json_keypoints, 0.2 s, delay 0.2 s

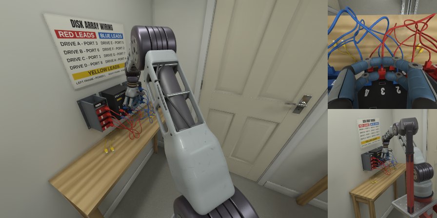R 934 -154 1018, 5 9 -99, -40 91 6, 0, tips 18 -7 131, 18 6 131, -18 13 130, -18 -15 131. Base. Camera 277 132 1414, 65 -56 -51, -65 -76 0
{"arm": {"points": [927.8, -164.5, 1137.3, 937.8, -162.8, 1017.3, 929.8, -144.5, 1018.6], "thumb": [18.3, -6.6, 131.0], "index": [18.4, 5.6, 130.9], "middle": [-18.4, 12.7, 129.8], "ring": [-18.4, -15.0, 131.4]}, "base": [0.0, 0.0, 0.000]}

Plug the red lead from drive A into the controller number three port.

{"arm": {"points": [927.9, -164.6, 1135.2, 938.9, -162.1, 1015.3, 930.8, -143.9, 1016.6], "thumb": [18.4, 11.0, 116.3], "index": [18.4, -20.7, 108.5], "middle": [-18.4, -13.7, 111.3], "ring": [-18.4, 13.2, 110.9]}}
